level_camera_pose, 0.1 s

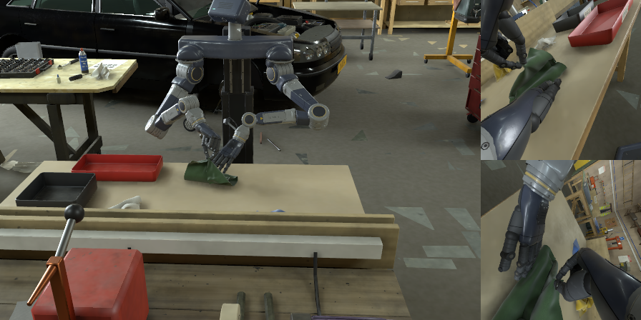R -135 814 1767, -13 89 -43, 96 0 -29, 0, tips 15 40 123, 16 54 124, 7 45 63, -11 43 56, -22 42 51. L -79 922 1883, -14 98 10, 61 0 79, 30, tips 55 -104 75, 27 -143 97, 4 -153 102, -17 -144 98, -39 -123 85. Base. Camera 1744, 0 43 90, 100 1 0
R466704692487589457596500471000t500500500i500500500m500500500r500500500l500500500 L480730721486598510561500579030t500500500i500500500m500500500r500500500l500500500 B500500500

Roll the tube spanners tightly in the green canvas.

R467703693487589457596500471000t503524489i505477488m500499501 L480731721486598511561500579030m500501501r500500499
